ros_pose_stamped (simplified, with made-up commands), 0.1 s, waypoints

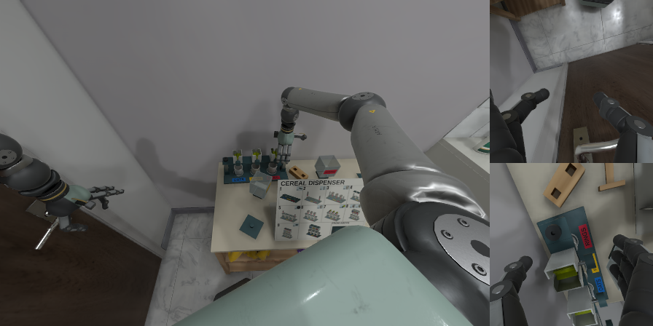R 611 -483 195, -1 -5 -100, -82 57 -2, 110, tips 0 -65 145, 23 63 147, 0 63 147, -23 63 147. L 555 332 277, 0 0 -100, -74 68 0, 60, tips 0 40 145, 23 -103 129, 0 -38 147, -23 -102 129. Base. Head -25 48. Camera 128 -34 810, 60 -28 -75, -42 -91 0
right_pose: {position: {x: 0.6107, y: -0.4832, z: 0.1952}, orientation: {x: 0.462, y: -0.886, z: 0.018, w: 0.018}}
right_gripper: {position: 0.1101}
right_thumb: {thumb_x: 0.0000, thumb_y: -0.0646, thumb_z: 0.1451}
right_index: {index_x: 0.0230, index_y: 0.0633, index_z: 0.1467}
right_middle: {middle_x: 0.0000, middle_y: 0.0632, middle_z: 0.1471}
right_ring: {ring_x: -0.0230, ring_y: 0.0630, ring_z: 0.1468}
left_pose: {position: {x: 0.5546, y: 0.3316, z: 0.2770}, orientation: {x: -0.403, y: 0.915, z: 0.002, w: 0.000}}
left_gripper: {position: 0.0603}
left_thumb: {thumb_x: 0.0000, thumb_y: 0.0398, thumb_z: 0.1447}
left_index: {index_x: 0.0230, index_y: -0.1025, index_z: 0.1291}
left_middle: {middle_x: 0.0000, middle_y: -0.0383, middle_z: 0.1467}
left_ring: {ring_x: -0.0230, ring_y: -0.1022, ring_z: 0.1290}
base: {forward: 0.0000, left: 0.0000, turn_left: 0.000}
head: {pan: -0.434, tilt: 0.839}

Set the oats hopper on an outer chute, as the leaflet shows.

right_pose: {position: {x: 0.5895, y: -0.5331, z: 0.1980}, orientation: {x: 0.419, y: -0.907, z: 0.029, w: 0.020}}
right_gripper: {position: 0.1077}
right_thumb: {thumb_x: 0.0000, thumb_y: -0.0636, thumb_z: 0.1451}
right_index: {index_x: 0.0230, index_y: 0.0616, index_z: 0.1466}
right_middle: {middle_x: 0.0000, middle_y: 0.0614, middle_z: 0.1470}
right_ring: {ring_x: -0.0230, ring_y: 0.0613, ring_z: 0.1467}
left_pose: {position: {x: 0.5543, y: 0.3321, z: 0.2770}, orientation: {x: -0.403, y: 0.915, z: -0.001, w: -0.001}}
left_gripper: {position: 0.0614}
left_thumb: {thumb_x: 0.0000, thumb_y: 0.0401, thumb_z: 0.1447}
left_index: {index_x: 0.0230, index_y: -0.1017, index_z: 0.1299}
left_middle: {middle_x: 0.0000, middle_y: -0.0386, middle_z: 0.1467}
left_ring: {ring_x: -0.0230, ring_y: -0.1018, ring_z: 0.1299}
base: {forward: -0.0001, left: -0.0003, turn_left: 0.001}
head: {pan: -0.431, tilt: 0.839}
